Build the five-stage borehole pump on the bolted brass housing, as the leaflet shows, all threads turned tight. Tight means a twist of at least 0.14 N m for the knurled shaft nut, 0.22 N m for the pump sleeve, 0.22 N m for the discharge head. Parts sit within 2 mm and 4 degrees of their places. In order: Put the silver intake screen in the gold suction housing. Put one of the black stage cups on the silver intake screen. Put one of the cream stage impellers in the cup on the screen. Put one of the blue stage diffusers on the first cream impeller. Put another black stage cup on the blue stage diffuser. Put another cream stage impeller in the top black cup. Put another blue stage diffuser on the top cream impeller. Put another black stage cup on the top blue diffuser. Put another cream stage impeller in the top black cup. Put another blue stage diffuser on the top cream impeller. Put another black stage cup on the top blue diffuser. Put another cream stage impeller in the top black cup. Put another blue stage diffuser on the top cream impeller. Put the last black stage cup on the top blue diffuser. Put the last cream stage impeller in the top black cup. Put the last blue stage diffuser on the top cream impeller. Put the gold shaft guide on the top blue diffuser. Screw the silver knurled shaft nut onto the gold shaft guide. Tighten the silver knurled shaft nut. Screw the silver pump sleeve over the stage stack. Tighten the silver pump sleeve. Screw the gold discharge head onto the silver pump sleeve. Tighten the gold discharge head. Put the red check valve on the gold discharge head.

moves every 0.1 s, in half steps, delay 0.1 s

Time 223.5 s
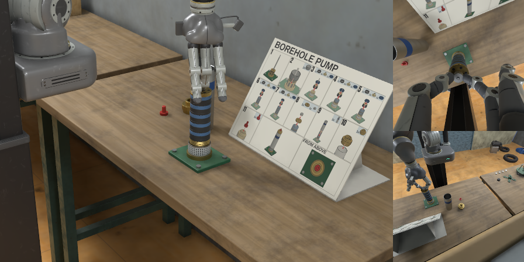C526 R504646624500600500511500401017t500478675i530603674m500518677r470601674e435507639

R498500498500606500500
R498498500500606500500
R498498500500604500500
R498500500500604500500
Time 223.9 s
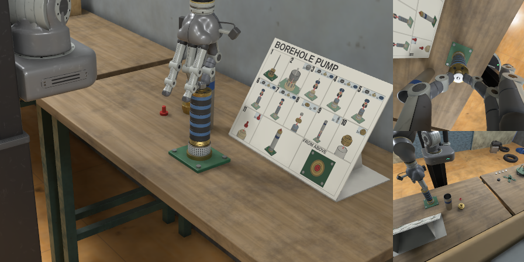C526 R504646624500600500435500424017t500478675i530603674m500518677r470601674e434512652

R498500500500604502500
R498498500500590500500
R498498500500566500500
R498498500500538500500
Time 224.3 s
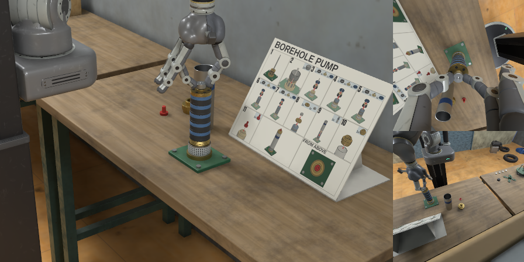C526 R504646624500600500401500487017t500478675i530603674m500518677r470601674e434522668

R500500498500514500500
hold
R498498500
hold
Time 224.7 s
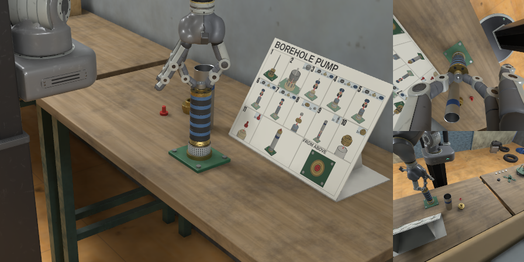C526 R504646624500600500400500498017t500478675i530603674m500518677r470601674e434525672

Rt500519492i500506496m500475488r500506497
Rt500509497i500502499m500488496r500503498
R498498500500496500500t500499500i500501500m500500501r500499500
R498498498500494500500t500498500m500502500r500496502
